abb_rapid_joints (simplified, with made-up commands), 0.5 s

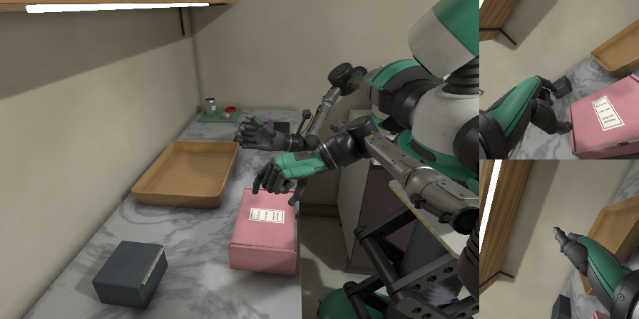R joints 90 87 -119 136 120 65 48, 482 -248 217, 73 61 30, 65 -76 -2, 0, tips 64 96 80, 23 80 105, 5 84 111, -13 78 105, -32 68 91. L joints 114 41 -100 140 39 -87 98, 442 35 193, 37 -3 -93, -92 9 -37, 48, tips 15 -4 124, 15 -89 125, 7 -44 75, -9 -40 66, -21 -39 60. Torso joints 224. Base. Camera 523 535 564, -2 -88 -48, -100 5 -5
T_ROB_R: MoveAbsJ [89.5,87.0,-119.4,135.8,120.2,65.2,47.8], v10, fine, tool0;
T_ROB_R: g_MoveTo 0.0;
T_ROB_R: Set_thumb [64.2,95.8,79.5];
T_ROB_R: Set_index [23.2,80.3,104.7];
T_ROB_R: Set_middle [4.7,84.4,111.0];
T_ROB_R: Set_ring [-12.9,78.0,105.5];
T_ROB_R: Set_little [-31.9,68.3,91.0];
T_ROB_L: MoveAbsJ [113.9,41.3,-99.7,139.8,38.8,-87.1,97.6], v10, fine, tool0;
T_ROB_L: g_MoveTo 47.6;
T_ROB_L: Set_thumb [14.8,-3.9,124.2];
T_ROB_L: Set_index [14.8,-89.4,125.0];
T_ROB_L: Set_middle [6.5,-43.6,74.5];
T_ROB_L: Set_ring [-9.5,-40.3,65.9];
T_ROB_L: Set_little [-21.3,-39.1,59.6];
Set_torso [223.7];
Set_base [0.0,0.0,0.0];

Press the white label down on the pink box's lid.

T_ROB_R: MoveAbsJ [89.5,87.0,-119.4,135.9,120.3,65.2,47.6], v10, fine, tool0;
T_ROB_R: Set_thumb [63.9,95.3,80.2];
T_ROB_R: Set_index [23.2,80.8,104.8];
T_ROB_R: Set_middle [4.6,84.5,110.6];
T_ROB_R: Set_ring [-12.9,77.9,105.4];
T_ROB_R: Set_little [-31.7,68.1,91.1];
T_ROB_L: MoveAbsJ [115.1,45.4,-100.0,143.9,35.7,-87.8,97.2], v50, fine, tool0;
T_ROB_L: g_MoveTo 47.5;
T_ROB_L: Set_thumb [14.8,-4.0,124.3];
T_ROB_L: Set_index [14.8,-89.5,124.9];
T_ROB_L: Set_middle [6.5,-43.6,74.6];
T_ROB_L: Set_ring [-9.5,-40.4,65.9];
T_ROB_L: Set_little [-21.3,-39.2,59.8];
Set_base [0.0,-0.2,0.0];
